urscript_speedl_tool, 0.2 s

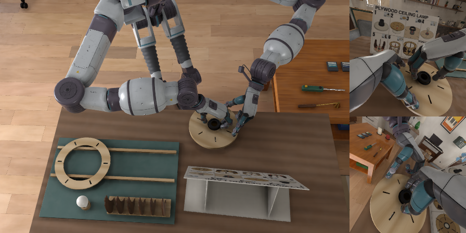R 118 1308 743, -1 100 -2, 98 1 -21, 57, tips 21 19 153, 34 97 155, 9 97 154. L 189 1315 757, -63 77 -13, -20 0 98, 85, tips 22 13 152, 22 -130 153, 8 -54 93. Base. Camera 1394, -4 86 51, 100 4 0

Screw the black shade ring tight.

speedl(in_tool([0.001, -0.003, -0.001, 0.02, 0.00, -1.35]), a=5) # right
rq_move(132) # right
set_thumb([0.000, 0.000, 0.000]) # right
set_index([0.000, 0.000, 0.000]) # right
set_middle([0.000, 0.000, 0.000]) # right
speedl(in_tool([0.000, 0.000, 0.000, 0.00, 0.00, 0.00]), a=5) # left
rq_move(73) # left
set_thumb([0.000, 0.000, 0.000]) # left
set_index([0.000, 0.000, 0.000]) # left
set_middle([0.000, 0.000, 0.000]) # left
set_base([0.000, 0.000, 0.00])
